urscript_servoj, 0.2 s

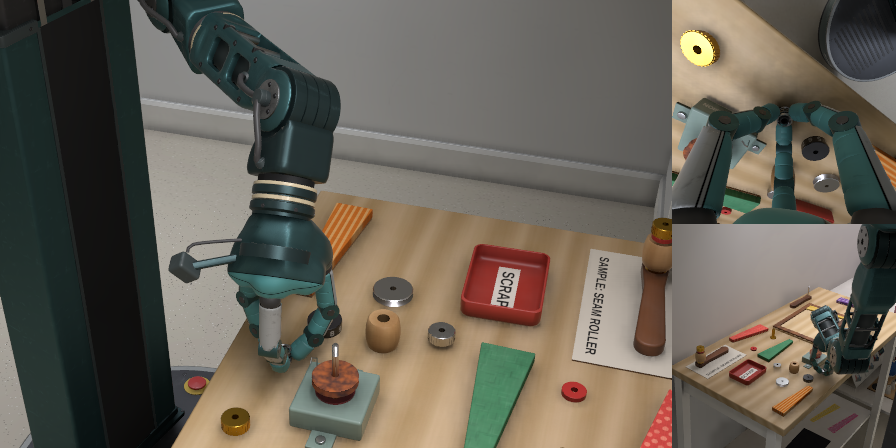R joints 31 10 82 -29 -62 -132, 408 -248 20, 0 0 -100, -31 95 0, 12, tips 0 -14 153, 13 7 152, -11 7 153. Torso joints 835. Base. Camera 853 -910 707, -42 72 -56, 86 51 0
servoj([0.5335, 0.1698, 1.4280, -0.5000, -1.0873, -2.2999])
rq_move(235)
set_thumb([0.000, -0.014, 0.153])
set_index([0.013, 0.007, 0.152])
set_middle([-0.011, 0.007, 0.153])
set_torso([0.835])
set_base([0.000, 0.000, 0.0000])

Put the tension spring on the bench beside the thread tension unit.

servoj([0.5323, 0.1726, 1.4159, -0.5071, -1.0841, -2.2851])
rq_move(255)
set_thumb([0.000, -0.007, 0.150])
set_index([0.006, 0.004, 0.149])
set_middle([-0.001, 0.004, 0.148])
set_base([0.000, 0.000, 0.0001])
